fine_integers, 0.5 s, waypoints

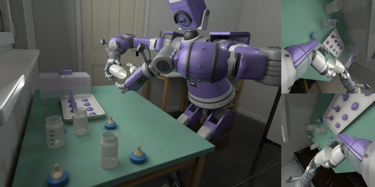R 486 -46 1000, -1 100 0, 43 0 -90, 44, tips 15 15 124, 23 75 126, 6 74 125, -10 43 56. L 486 51 1000, 1 -100 0, -42 -1 91, 72, tips 15 -3 125, 24 -90 126, 7 -90 125, -10 -40 66. Base. Camera 750 677 1142, -46 -83 -30, -88 47 7
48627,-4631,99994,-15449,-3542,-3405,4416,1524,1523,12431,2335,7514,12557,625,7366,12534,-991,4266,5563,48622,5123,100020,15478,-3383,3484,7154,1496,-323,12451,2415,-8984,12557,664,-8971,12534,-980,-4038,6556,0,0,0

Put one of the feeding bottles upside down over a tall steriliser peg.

53939,-11164,98611,-18227,-8582,-2713,2901,1623,2927,12232,2289,6809,12435,620,6593,12345,-988,4193,5615,52408,11882,97480,18281,-8362,2815,7199,1499,-297,12450,2408,-8927,12554,657,-8914,12537,-986,-4118,6480,0,0,0
